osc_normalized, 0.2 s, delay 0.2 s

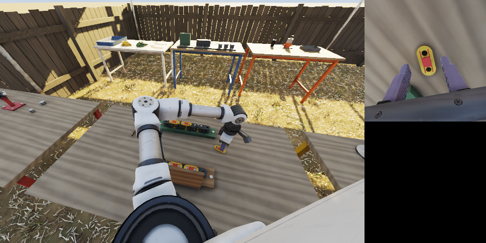R 538 -359 57, 0 -1 -100, -60 80 -1, 50. Base. Camera 247 -25 618, 67 -22 -71, -31 -95 0

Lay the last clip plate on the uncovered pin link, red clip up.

[0.047, 0.029, -0.145, 0.000, 0.000, 0.000, 0.09, 0.000, 0.000, 0.000]
